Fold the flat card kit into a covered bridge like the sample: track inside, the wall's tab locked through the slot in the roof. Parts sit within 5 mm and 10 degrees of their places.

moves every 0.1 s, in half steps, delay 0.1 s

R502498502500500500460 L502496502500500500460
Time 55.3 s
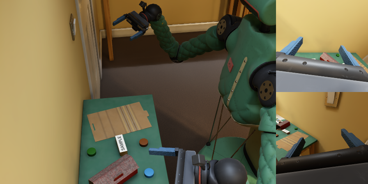C540 R478694589429508430432467566110e560792686 L502683383402510519519497598110e608791381

R498500498500502498460 L501500506502502498460
R495504491500504496460 L503504510509504495460
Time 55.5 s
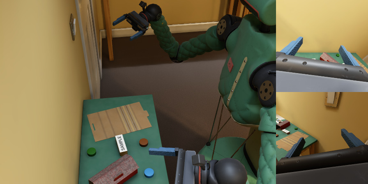C540 R477694589428508431432467566095e560792685 L502684383402510519519496598089e608791381

R487510476503506490461 L502510520517506490460
R478516463504508484500 L501514528524508483470
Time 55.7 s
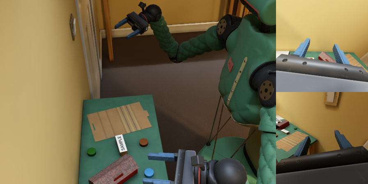C540 R477695587428510432433468567063e559792685 L502685384403512521520492598059e608791381

R472524446505512478500 L500522536533512478500
R467532427507516475500 L501526544539516475500
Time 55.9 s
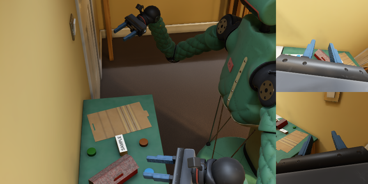C540 R473698582426516435433472569056e554790683 L502687388405516526523480595040e608791381

R471534412508518471500 L500526548542516473500
R476534400508518469500e391482402 L500526548542516473500
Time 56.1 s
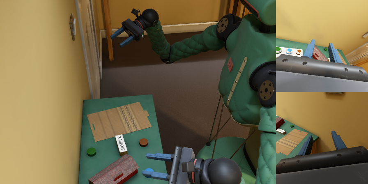C540 R470702574424525440435477572056e544788678 L502690392408521534525464590040e607791381

R489536396508518471500e399486389 L500526546542516473500
R503536394508518471500e407488384 L502526547544516473500
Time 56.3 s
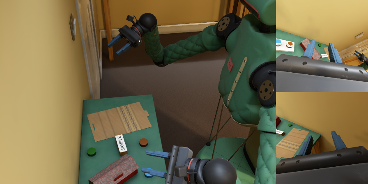C540 R467706562424536446438482576056e532786668 L501693397413524543526447581040e605791382

R517538393508518471500e416474395 L504524549542516473500
R529540393508518471500e417436435 L502522551542516473500
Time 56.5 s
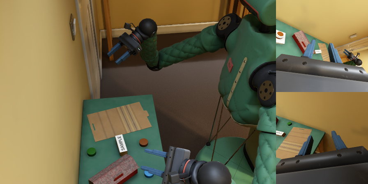C540 R468712547425548454443488581056e518782650 L501698404420525555523429566040e603794385

R543544398508518471500e417402470 L502522549542516473500
R554546406508518469500e417390474 L502522549542518473500
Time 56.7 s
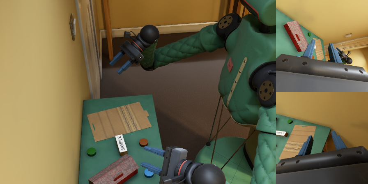C540 R471715538427555459446490584056e513778648 L501700408424524561520420556040e603795386

R565550413508518467500e422388466 L502522549544518473500
R572550424506516468500e434394460 L502522547542516473500
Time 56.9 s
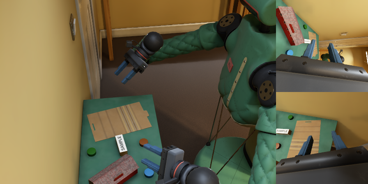C540 R477721528431564467452493587056e504766644 L501702413431521569514410541040e601798389

R577548435506516468500e445406455 L502520547542516473500
R579548445506516468500e454420448 L502518547542516473500
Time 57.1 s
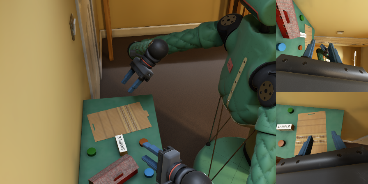C540 R485727519436572473457496590056e496754640 L501705417437516576506403525040e600801393

R574544457506514470500e466434451 L501518542539514477500
R564538468505512474500e472442462 L502516536535512478500
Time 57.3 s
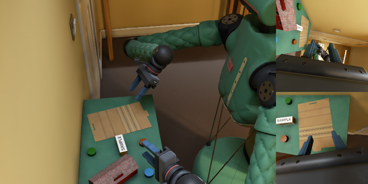C540 R495733513444581480464498593056e489741632 L501708423444508583495400506040e600807400

R551526478504508480500e481454472 L500510530526510483500
R536518486504506486500e488474480 L501508522518508488500
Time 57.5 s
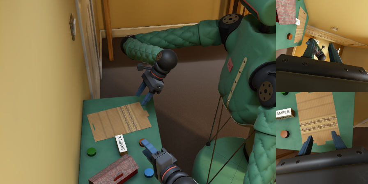C540 R499736510449584483467499594056e488737629 L501710426447503585489401497040e600808402

R519508494501504492500e495488491 L503502512511504493500
R508502499e498498502
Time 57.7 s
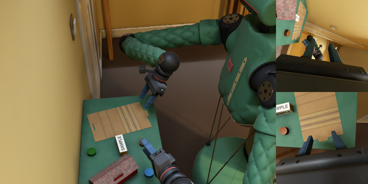C540 R502738509451586485469499595056e486734627 L501711428449501586485401492040e600810405

hold
hold
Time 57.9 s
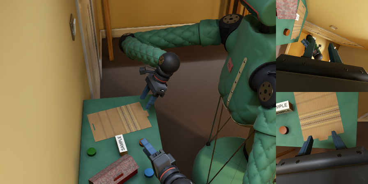C540 R502738509452586485469500595056e486733627 L501711428449500586485402491040e600811406

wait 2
L502496502
R504496502 L501494504
hold
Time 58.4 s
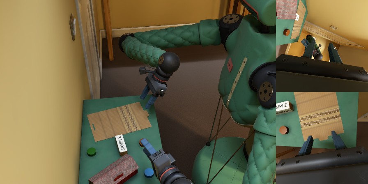C540 R502738509452587485469500595056e486733627 L501711428449500586485402491040e600811406

hold
R502498502
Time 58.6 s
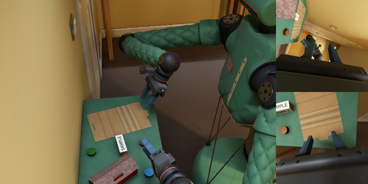C540 R503738509452587485469500595056e486733626 L501710428449500586485402491040e600810406

R502512502e500488514
R502530500500498498500e499472526
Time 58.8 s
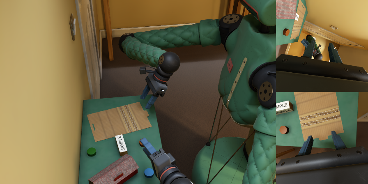C540 R503739509452587485469500595056e486732627 L501710428449500586485402491040e600810406

R500548500e498458532
R500558498e499462526 L504496502
